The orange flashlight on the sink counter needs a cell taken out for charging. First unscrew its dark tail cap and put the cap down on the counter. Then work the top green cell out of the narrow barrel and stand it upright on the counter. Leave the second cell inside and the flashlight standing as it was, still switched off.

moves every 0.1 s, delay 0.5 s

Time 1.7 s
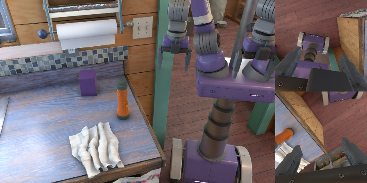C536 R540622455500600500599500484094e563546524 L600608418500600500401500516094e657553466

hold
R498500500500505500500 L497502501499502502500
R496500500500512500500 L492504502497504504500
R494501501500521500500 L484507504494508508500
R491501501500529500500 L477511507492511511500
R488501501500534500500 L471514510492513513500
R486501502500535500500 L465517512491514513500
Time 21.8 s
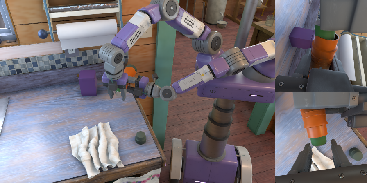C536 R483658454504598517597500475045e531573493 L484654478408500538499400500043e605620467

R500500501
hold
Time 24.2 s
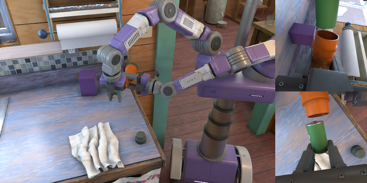C536 R480660454504599514597500475032e530575492 L486654485408500538502400505043e606618465

R474531528497529503500 L498499483478500505500
R482537518497529504500 L497498479478499505500
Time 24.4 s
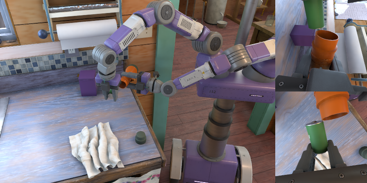C536 R474663460504599513595500469032e528578494 L486654486407503538504402519043e606616465

R489539509497527504500 L497498477479499505500
R496532503498522504500 L497498477479499505500
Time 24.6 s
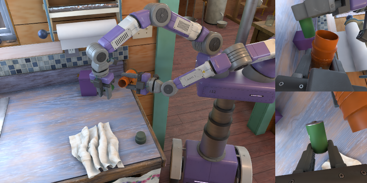C536 R466666468506599509588499453032e524581497 L486654483407505536509407534043e606615465

R499522501499516503500 L497499477479499506500
R501514500500509501500 L498500479479500506500
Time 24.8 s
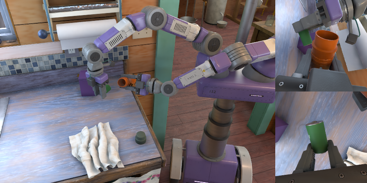C536 R459672474505600505576499435032e521585499 L486654481407507536512414550043e606614465

R500510500500503500500 L498502481478500505500
R500506500 L498505486478499505500
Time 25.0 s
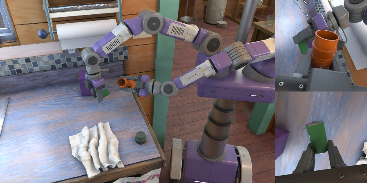C536 R456681478503600502560500420032e518590501 L485654476406510533515425564043e606614466

L498507490479499505500
L499507494479499505500
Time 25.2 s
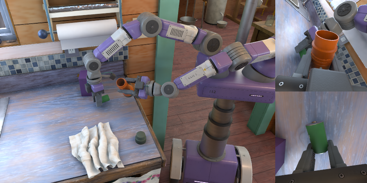C536 R455687478501600500546500411032e517593501 L484654471406511531518437576043e606614466

L500506496479499505500
L500505498483500504500
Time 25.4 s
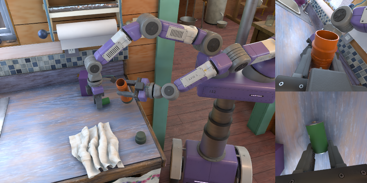C536 R455690478500600500542500409032e517594500 L484654466405512530520451585043e605616466

L500504499488500502500
L500504500493500501500
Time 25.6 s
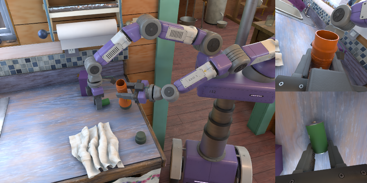C536 R455691478500600500542500409032e516595500 L483655463405513527521467592043e605617466

L500503500
L500503500
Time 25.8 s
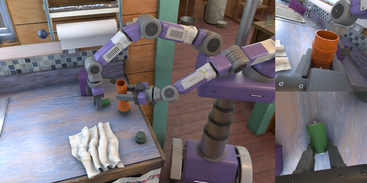C536 R455691478500600500542500409032e516595500 L483657462404514524522483596043e605618466

L500503500
hold
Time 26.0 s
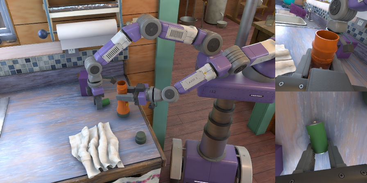C536 R455691478500600500542500409032e516595500 L483658461404514522522496597043e605618466

hold
R500500500500500500513 L500501500500500500523
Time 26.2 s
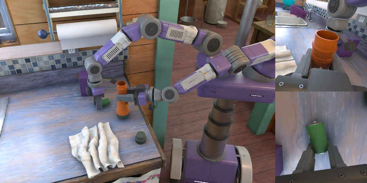C536 R455691478500600500542500409032e516595500 L483659461403514522522500598043e605619466

hold
hold
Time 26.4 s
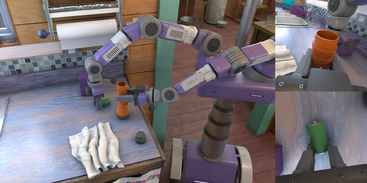C536 R455691478500600500542500409032e516595500 L483660461403514522522500598043e605619466

hold
L500501500
hold
L501500500500500500528
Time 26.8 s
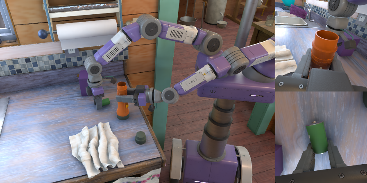C536 R455691478500600500542500409032e516595500 L483660462403514522522500598043e605620467

R501500500499500503500 L506499498
R502499500497500506500e504484508 L513497497
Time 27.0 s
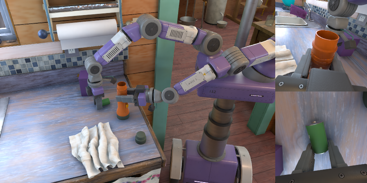C536 R455691478500600500542500409041e516595500 L483660462403514522522500598051e605620467

R503497501495500509500 L521494495
R503496502494500512500 L527494494
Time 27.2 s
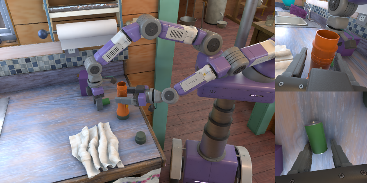C536 R455691478500600500542500409045e516595500 L483660461403514522522500598066e605620467

R505497502494500513500 L531494493e523474476
R506497503494500514500 L532494493
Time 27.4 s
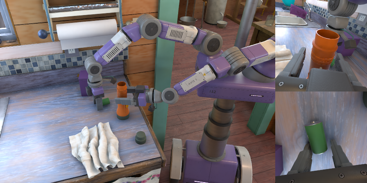C536 R455691478500600500542500409045e516595500 L483660462403514522522500598079e605620466

R508497504494500514500 L526495495
R508497504494500513500 L518496497
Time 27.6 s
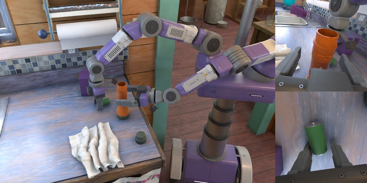C536 R456691478496600498542500409045e517592502 L485660461403514522522500598094e607616464

R507499504494500513500 L509498498
R506500504494500513500
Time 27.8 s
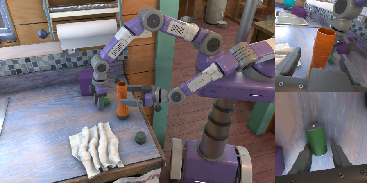C536 R457690479484598492542500409045e520584505 L493658459403514521522500598094e613608456

R506500502493500513500
R504499502494500513500
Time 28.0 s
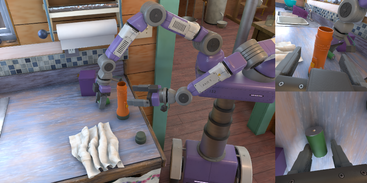C536 R458690479477597489542500409045e522581506 L498657458403514521522500598094e615605454

R503499501495500511500
R502500500496500508500
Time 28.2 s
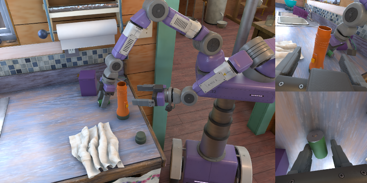C536 R460689480467593485542500409045e524577507 L503656457403514522522500598094e618602452

R501500500
hold
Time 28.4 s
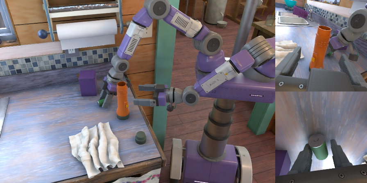C536 R461689481458589481542500409045e525575508 L503656457403514522522500598094e619602452

R500500500
hold
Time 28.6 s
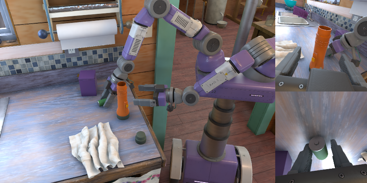C536 R462689482449583477542500409045e525575509 L503656457403514522522500598094e619602452

R500500500500500500460
R500500500500500500460
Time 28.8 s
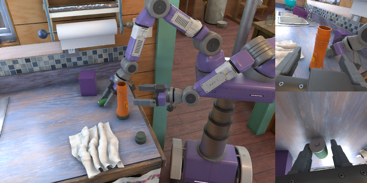C536 R463689482444579474542500409045e525575509 L503656457403514522522500598094e619602452

R500500500500500500460
hold
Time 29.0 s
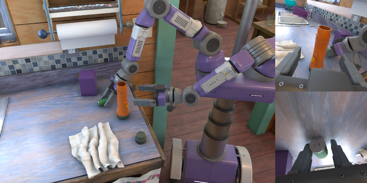C536 R463689482444578474542500409045e525575510 L503656457403514522522500598094e618602452

hold
R500500500500500500468
hold
R500499500
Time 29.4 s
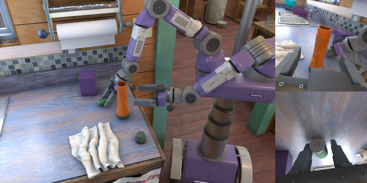C536 R463689482444578474542500409045e525575510 L503656457403514522522500598094e618602452

R500497500501499501500
R500494500507492503500
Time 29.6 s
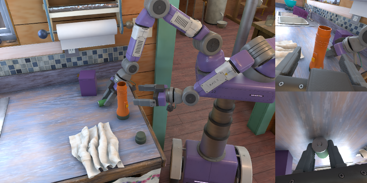C536 R463689482444578474542500409032e525575510 L503656457403514522522500598094e618602452

R500491501514484507500
R499489501523474511500
R499488501530467514500
R498487500533465515500
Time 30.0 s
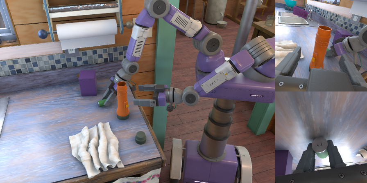C536 R463689482444578474542500409031e525575510 L503656457403514522522500598094e618602452

R496486499533464516500
R493485498533464516500
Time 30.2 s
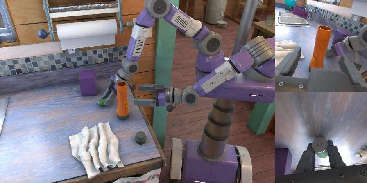C536 R463688482444579475546505412031e526574509 L503656457403514522522500598094e618602452

R490487496533464515500
R488493494533464515500
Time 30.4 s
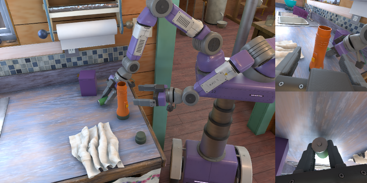C536 R463685482442578477561523424031e528572505 L503656457403514522522500598094e618602452

R488500494533464515500
R491505495533464516500
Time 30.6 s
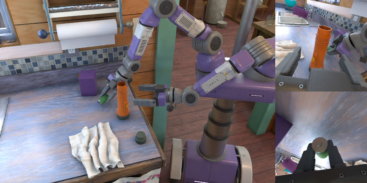C536 R462683482439577480574546451031e531571499 L503656457403514522522500598094e618602452

R494507497532464516500
R496507497532464515500
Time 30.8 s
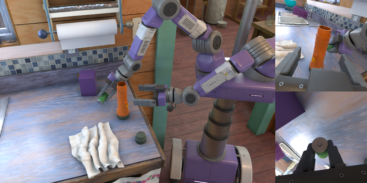C536 R461680482436574481576563486031e534570493 L503656457403514522522500598094e618602452

R497506498533464515500
R499505498533464515500
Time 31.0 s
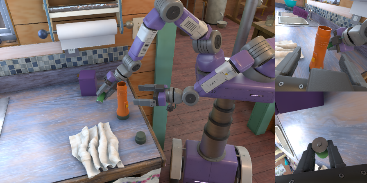C536 R458678481433572482568570523031e536571487 L503656457403514522522500598094e618602452

R500504498531465515500
R500503499525471512500
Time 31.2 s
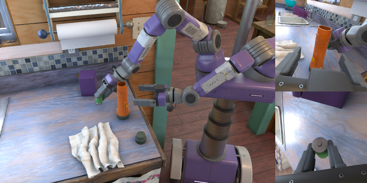C536 R456679479430568480548566557031e537576480 L503656457403514522522500598094e618602452

R500503500518480509500
R500503500510490505500
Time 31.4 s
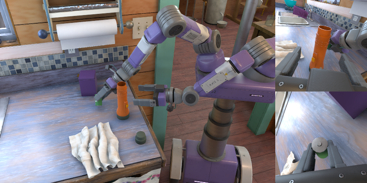C536 R455681479428566477522553582031e537582473 L503656457403514522522500598094e618602452

R500503500503497502500
R500502500
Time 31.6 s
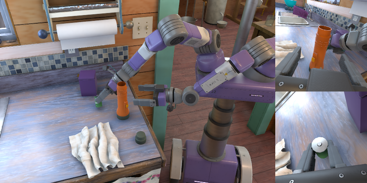C536 R455682478428564473492531595031e539588466 L503656457403514522522500598094e618602452

R500503501
hold
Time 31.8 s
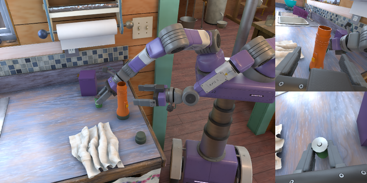C536 R455682478429563469468510594031e540594462 L503656457403514522522500598094e618602452

hold
hold
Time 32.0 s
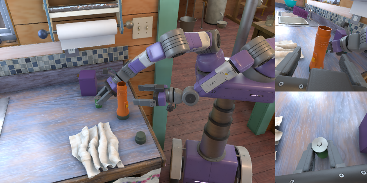C536 R455683478429562468459500591031e540597460 L503656457403514522522500598094e618602452

R500500500500500500500
hold
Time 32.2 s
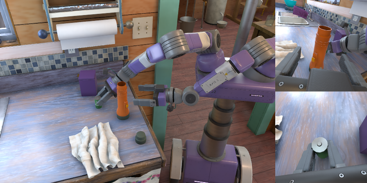C536 R455683478428562468459500591031e540598460 L503656457403514522522500598094e618602452

hold
hold
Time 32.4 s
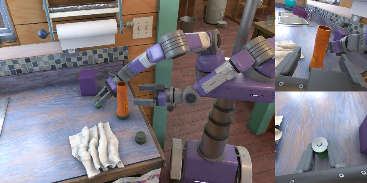C536 R455683478428562468459500591031e540598460 L503656457403514522522500598094e618602452

R499501500500500500520
hold
hold
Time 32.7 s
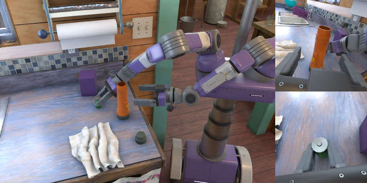C536 R455683478428562468459500591031e540598460 L503656457403514522522500598094e618602452

hold
R500500500
hold
R502498501500500500505
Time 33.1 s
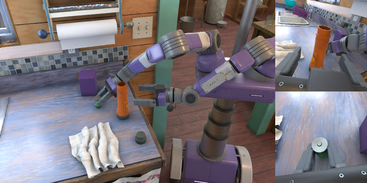C536 R455683478428562468459500591031e540598460 L503656457403514522522500598094e618602452

R505496503500500499500
R509490504500500499538
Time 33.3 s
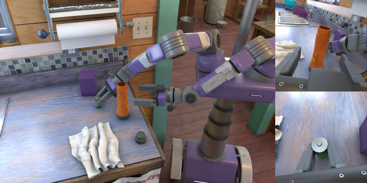C536 R455683478428562468459500591035e540598460 L503656457403514522522500598094e618602452

R512483505
R514476506
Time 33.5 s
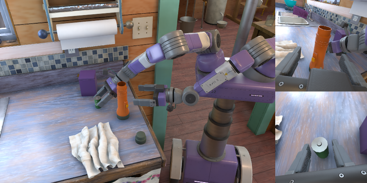C536 R455684478428562468459500591051e540598460 L503656457403514522522500598094e618602452

R515467507
R515462507
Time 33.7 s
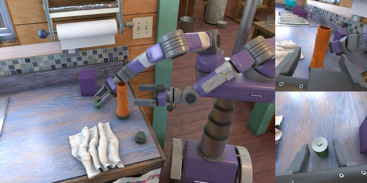C536 R455683478428562468459500591056e540598460 L503656457403514522522500598094e618602452

R513463506
R509468504
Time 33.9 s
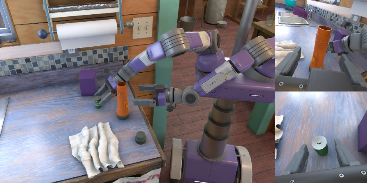C536 R457681479429562468459500591070e541595460 L503656457403514522522500598094e618602452

R506477503
R503486502
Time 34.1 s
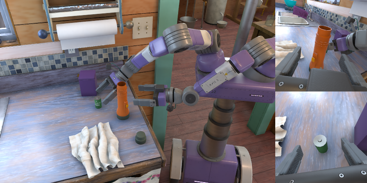C536 R460676480429562468459500591094e544590461 L503656457403514522522500598094e618602452

R501493501
R500498500
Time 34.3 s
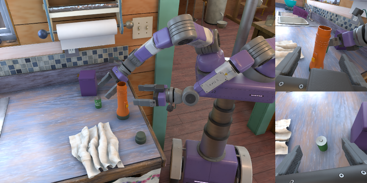C536 R463668482429562468459500591094e548582463 L503656457403514522522500598094e618602452

hold
hold
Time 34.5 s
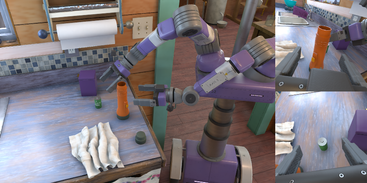C536 R466660483429562468459500591094e551575466 L503656457403514522522500598094e618602452

hold
hold
